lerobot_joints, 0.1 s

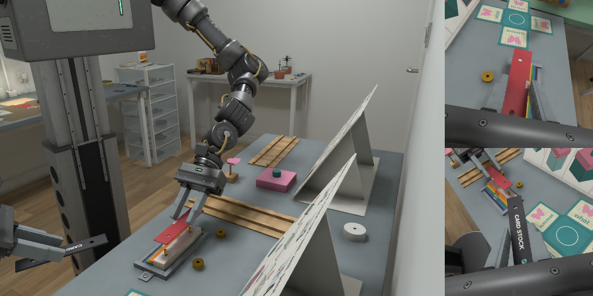R joints 48 62 -83 94 -26 21 -140, 473 -292 144, 21 76 -62, 96 -27 0, 27. L joints 41 23 -80 86 -24 -10 -136, 481 -35 84, 21 -77 -60, -96 -26 0, 33. Torso joints 884. Base. Camera 990 -407 487, -66 65 -37, 71 70 -3
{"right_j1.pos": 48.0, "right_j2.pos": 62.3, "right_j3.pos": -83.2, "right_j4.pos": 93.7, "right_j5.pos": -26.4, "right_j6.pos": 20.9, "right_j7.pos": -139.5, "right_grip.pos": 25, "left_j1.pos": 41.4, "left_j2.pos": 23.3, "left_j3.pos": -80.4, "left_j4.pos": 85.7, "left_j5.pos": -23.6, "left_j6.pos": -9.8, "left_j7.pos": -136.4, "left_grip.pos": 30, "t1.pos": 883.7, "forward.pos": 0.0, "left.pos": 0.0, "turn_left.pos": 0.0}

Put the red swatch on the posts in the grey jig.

{"right_j1.pos": 48.0, "right_j2.pos": 62.3, "right_j3.pos": -83.2, "right_j4.pos": 93.7, "right_j5.pos": -26.4, "right_j6.pos": 20.9, "right_j7.pos": -139.5, "right_grip.pos": 20, "left_j1.pos": 40.6, "left_j2.pos": 21.1, "left_j3.pos": -81.0, "left_j4.pos": 82.2, "left_j5.pos": -22.2, "left_j6.pos": -8.9, "left_j7.pos": -137.9, "left_grip.pos": 25, "t1.pos": 883.8, "forward.pos": 0.0, "left.pos": 0.0, "turn_left.pos": 0.0}
